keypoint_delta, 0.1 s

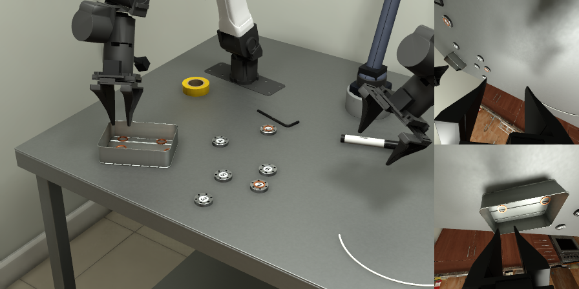R -190 704 1225, -6 88 -46, 99 0 -12, 28. L 279 673 1082, -64 77 -4, 54 40 -74, 75. Camera 771, 0 53 85, 100 0 0

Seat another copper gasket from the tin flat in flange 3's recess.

R498502500 L500500500500500500500500500
